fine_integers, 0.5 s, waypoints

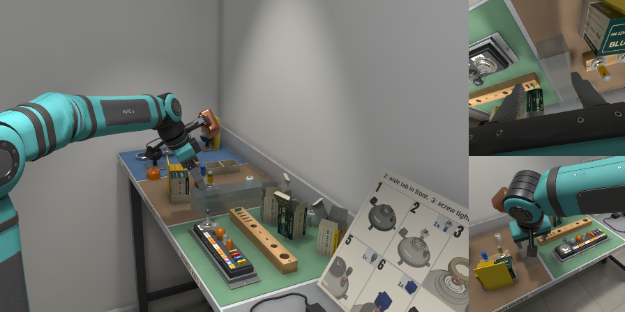R 486 449 116, 42 2 -91, -6 100 -1, 76. Camera 287 -698 636, 24 90 -36, 97 -25 2
48617,44902,11623,-786,27066,96,7637

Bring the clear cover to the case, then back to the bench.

48406,46765,9911,-1827,27062,420,7637
